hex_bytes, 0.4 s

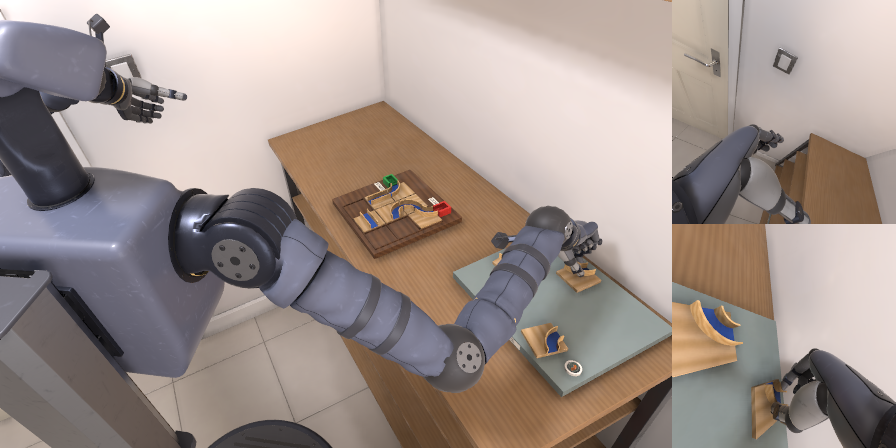R 414 748 650, 44 88 -20, 40 0 92, 9, tips 15 28 124, 15 61 125, 6 43 71, -10 40 63, -21 39 56. L -414 398 909, 66 56 50, 73 -33 -59, 96, tips 15 12 123, 21 -106 124, 4 -106 125, -13 -107 122, -28 -104 102. Camera 795, -9 66 75, 99 13 0

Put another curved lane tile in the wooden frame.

7D07FB78E800800800FFF8008008008008008008018027DC8017FF7DB7F98047EB800800800800800800000800800800800800800800800800800800800800800800
